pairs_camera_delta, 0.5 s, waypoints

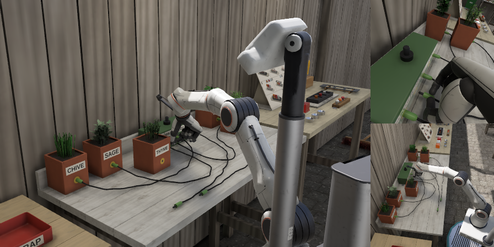R -38 92 1846, -33 84 43, 62 -15 77, 1, tips 24 46 155, 27 72 157, 10 64 89, -15 60 80, -31 60 72. Base. Camera 1573, 0 -95 -33

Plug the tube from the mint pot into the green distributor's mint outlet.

position x=-10 y=-3 z=+7 rotation rx=-0.3 ry=+0.2 rz=-0.4 grip=-1 thumb thumb_x=+1 thumb_y=+11 thumb_z=-5 index index_x=+2 index_y=-10 index_z=-7 middle middle_x=+0 middle_y=-1 middle_z=+0 ring ring_x=+0 ring_y=+0 ring_z=+0 little little_x=+1 little_y=+0 little_z=+0
